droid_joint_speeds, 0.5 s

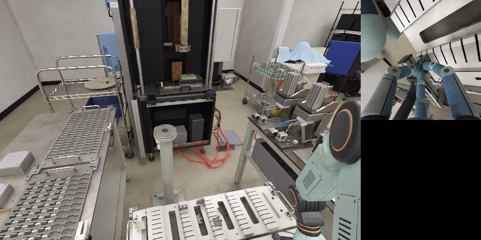R joints 36 33 125 -21 44 41, 161 -239 857, -53 0 -85, 43 -86 -27, 7, tips 0 -11 146, 12 6 147, -9 5 147. Torso joints 279. Base. Camera 60 193 1550, 82 -16 -54, -19 -98 0

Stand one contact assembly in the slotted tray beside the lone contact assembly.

[0.00, 0.03, 0.00, -0.02, -0.02, 0.03, 1.00, 0.000, 0.000, 0.000, 0.000, 0.000, 0.000, 0.000, 0.000, 0.000, 0.000, 0.000, 0.000, 0.000]
